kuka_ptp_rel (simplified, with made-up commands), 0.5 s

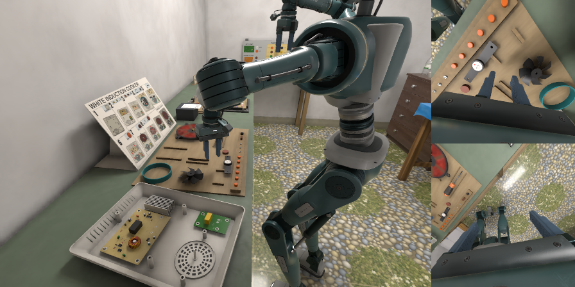R joints 133 51 -104 114 -58 98 -119, 361 -208 1185, 0 0 -100, 0 -100 0, 110. L joints 78 77 -104 121 -107 70 22, 337 334 860, 0 0 -100, 43 90 0, 34. Torso joints 425. Base. Camera -131 849 1275, 58 -66 -47, -75 -66 -1

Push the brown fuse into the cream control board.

R: PTP_REL {A1 -0.10, A2 0.08, A3 -0.07, A4 0.19, A5 -0.13, A6 -0.15, A7 0.05}
L: PTP_REL {A1 -1.45, A2 -22.06, A3 2.61, A4 -1.81, A5 -2.03, A6 4.92, A7 5.45}
SET_torso({t1 1.4})
